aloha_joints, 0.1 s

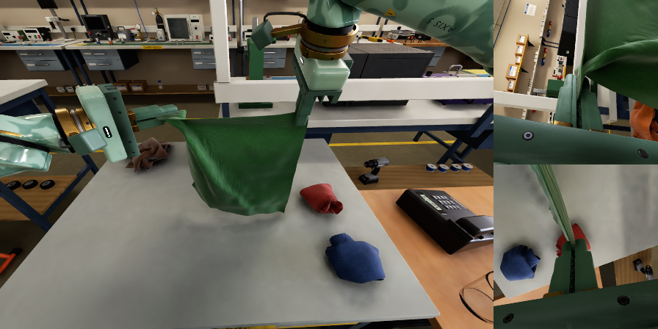R joints 124 30 -80 97 143 -128 24, 527 -123 1109, 26 0 -97, 97 0 26, 2. L joints 107 68 -89 128 53 -14 -42, 541 124 1119, 62 -78 -9, -5 7 -100, 2. Torso joints 230. Base. Head -3 40. Camera 199 -4 1273, 76 -4 -64, -5 -100 0
[1.870, 1.190, -1.545, 2.233, 0.924, -0.238, -0.728, 0.02, 2.167, 0.526, -1.398, 1.696, 2.493, -2.234, 0.423, 0.02, 0.230, 0.000, 0.000, 0.000, -0.050, 0.700]

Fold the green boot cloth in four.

[1.892, 1.176, -1.569, 2.208, 0.943, -0.222, -0.751, 0.00, 2.160, 0.516, -1.396, 1.669, 2.486, -2.239, 0.406, 0.01, 0.230, 0.000, 0.000, 0.001, -0.050, 0.701]
